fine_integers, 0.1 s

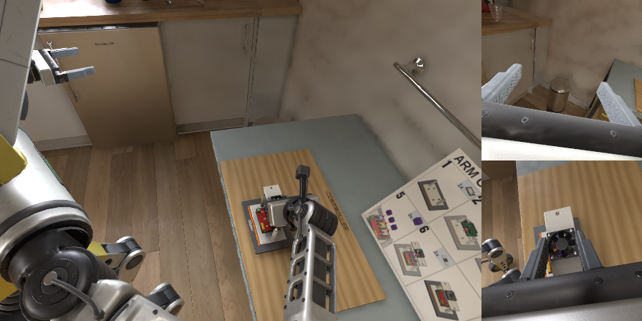R 475 -262 118, 36 57 -74, 85 -53 1, 39. L 339 413 254, 99 -8 -14, -9 -100 -3, 110. Base. Camera 112 -441 726, 49 43 -76, 71 -71 5
47474,-26213,11805,-23078,-12885,-9036,3871,33881,41270,25395,23412,-1404,20394,11000,0,0,0

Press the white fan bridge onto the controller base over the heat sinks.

45899,-25761,11281,-23037,-12894,-8960,2898,33890,41266,25391,23420,-1403,20389,11000,-9,1,-3
